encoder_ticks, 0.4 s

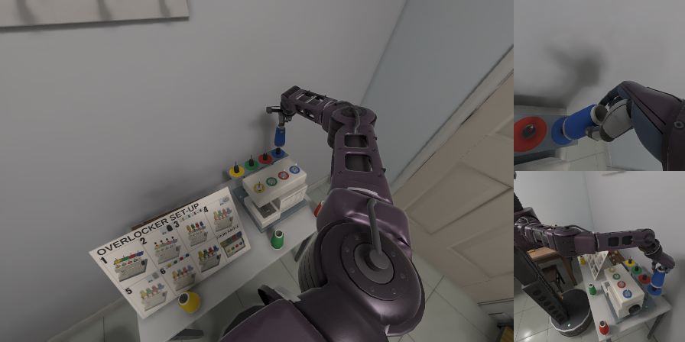R joints 92 71 -103 53 76 -50 37, 511 -618 330, 0 0 -100, 69 -72 0, 22, tips 12 15 104, 12 61 105, 5 38 53, -9 36 47, -18 35 43. Torso joints 774. Base. Head -45 46. Camera 108 -61 756, 49 -49 -72, -71 -71 0
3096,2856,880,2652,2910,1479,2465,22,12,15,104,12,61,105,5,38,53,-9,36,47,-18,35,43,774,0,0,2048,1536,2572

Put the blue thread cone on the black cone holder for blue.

3029,2844,879,2634,2922,1543,2484,7,13,27,102,14,50,103,5,38,53,-9,36,47,-18,35,43,774,0,0,2048,1538,2572
